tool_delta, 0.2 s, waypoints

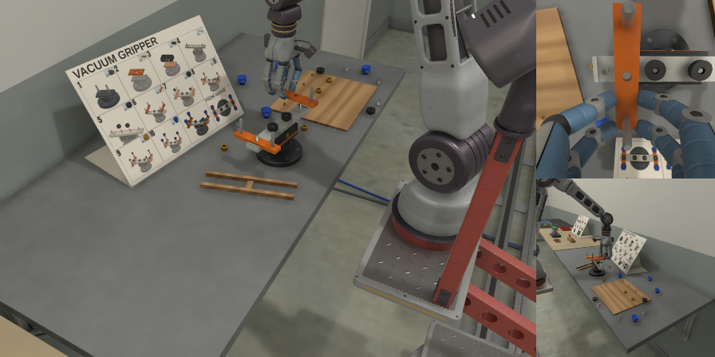R 37 600 1064, 0 100 -1, -57 0 -82, 19, tips 19 -16 146, 18 19 146, -18 18 147, -18 -17 146. Base. Camera 750, 0 65 76, 100 0 0

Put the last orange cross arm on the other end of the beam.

R500500501501500500486t500510496i500487495m500485494r500514495 B500500500
